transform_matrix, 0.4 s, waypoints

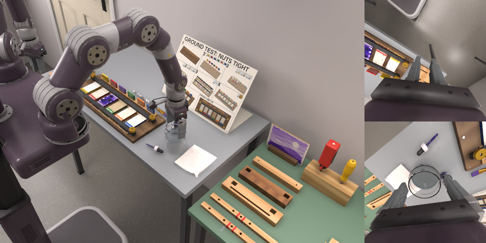R 460 -233 933, 0 -1 -100, 33 95 -1, 94. L 243 408 998, 1 -1 -100, -42 91 -1, 26. Base. Camera -209 -896 1828, 54 50 -68, 70 -72 2
right matrix: -0.945 0.327 -0.001 0.460 0.327 0.945 -0.005 -0.233 0.000 -0.005 -1.000 0.933; gripper: 0.094
left matrix: -0.906 -0.423 0.005 0.243 -0.423 0.906 -0.010 0.408 -0.001 -0.011 -1.000 0.998; gripper: 0.026
base: 0.000 0.000 0.000

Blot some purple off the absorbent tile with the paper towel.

right matrix: -0.943 0.332 0.004 0.460 0.332 0.943 0.002 -0.240 -0.003 0.003 -1.000 0.961; gripper: 0.078
left matrix: -0.905 -0.426 0.005 0.244 -0.426 0.905 -0.009 0.407 0.000 -0.010 -1.000 0.998
